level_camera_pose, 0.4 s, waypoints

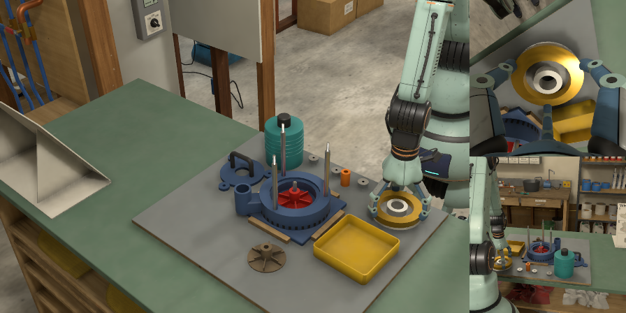R 333 900 1022, 0 100 0, -17 0 -99, 107, tips 0 -61 148, 54 31 147, -53 30 148. Camera 1802, -4 58 81, 100 6 0
R583725505500600500483500401107t500500500i500500500m500500500

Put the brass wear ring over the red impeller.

R583719506500600500483500401092t500536495i451473488m548473487
